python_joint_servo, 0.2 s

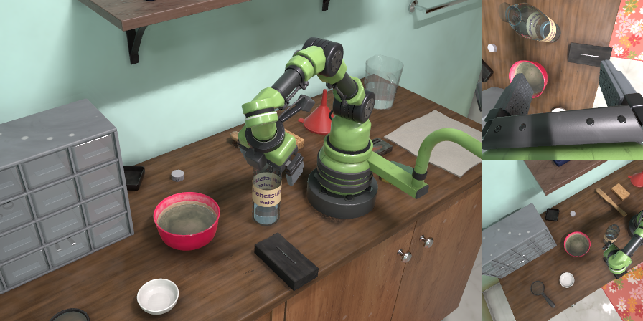R joints -18 40 64 -55 130 -44, 297 70 277, -40 -26 -88, -29 95 -15, 94. Camera 830 699 865, -48 -66 -58, -81 59 0
arm.servo_j([-0.308, 0.697, 1.121, -0.952, 2.266, -0.769])
arm.gripper.move(0.094)

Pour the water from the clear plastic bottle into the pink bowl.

arm.servo_j([-0.325, 0.922, 1.044, -1.246, 2.523, -1.105])
